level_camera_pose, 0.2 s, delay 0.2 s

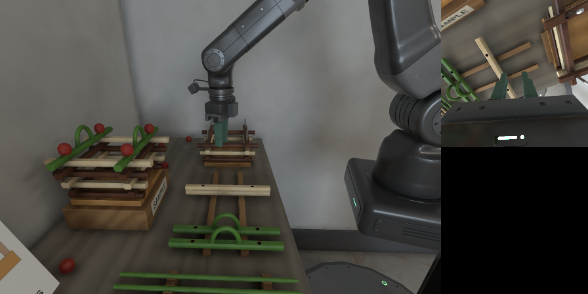R 0 244 604, 0 100 0, 38 0 92, 27. Base. Camera 397, -1 40 92, 100 1 0
R500561401500600500538500592027 B500500500

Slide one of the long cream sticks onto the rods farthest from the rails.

R504574384500600500506500600027
